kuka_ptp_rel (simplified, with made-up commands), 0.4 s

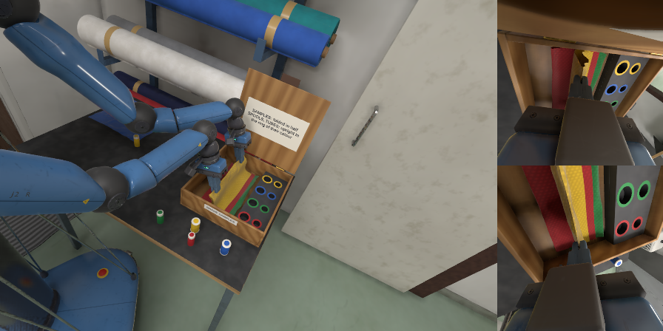R joints -45 38 59 -19 -93 -10, 543 142 101, 26 -20 -95, 75 -57 33, 2. L joints 14 31 69 14 -88 40, 662 300 99, 26 -19 -95, 76 -57 32, 2. Torso joints 715. Base. Camera 401 -406 753, 30 68 -67, 95 -20 22

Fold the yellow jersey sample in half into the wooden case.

R: PTP_REL {A1 -0.97, A2 -0.22, A3 -3.06, A4 2.36, A5 2.47, A6 2.00}
R: GRIP(0.0)
L: PTP_REL {A1 0.80, A2 -1.30, A3 -1.29, A4 -1.63, A5 0.85, A6 -1.33}
L: GRIP(0.0)
